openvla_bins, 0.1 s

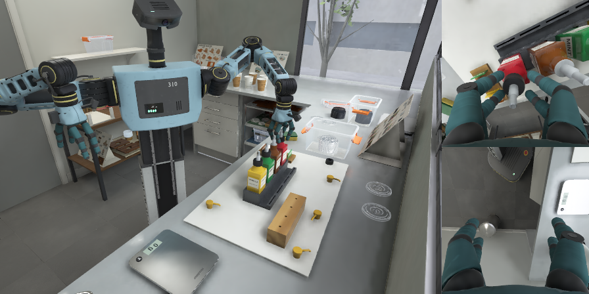R -428 -1 811, 0 89 45, 84 24 -48, 112, tips 19 -66 131, 19 66 131, -19 66 131, -19 -66 131. L 257 -42 1172, 0 89 45, -83 25 -50, 35, tips 19 26 131, 19 -25 131, -19 -26 131, -19 25 131. Base. Camera 667, 0 -89 -45

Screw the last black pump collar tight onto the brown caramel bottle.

128 128 128 128 128 128 255 128 128 128 128 128 128 128 128 128 128 128 128 128 120 124 128 128 128 76 127 127 128 128 129 128 128 129 128 128 128 128 128 128 128
